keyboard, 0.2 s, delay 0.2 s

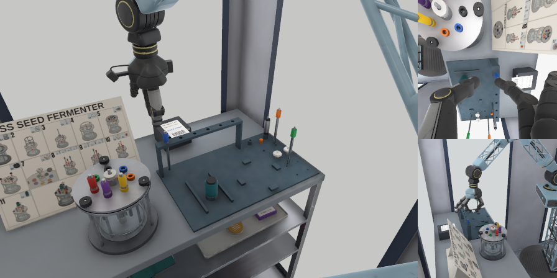R -162 411 703, -2 100 4, -39 -4 92, 31, tips 0 -28 176, 30 123 158, 0 26 178, -30 124 157. Camera 690, -1 58 82, 100 1 0

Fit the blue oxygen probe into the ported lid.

> d2 f27 w9 q1 x1
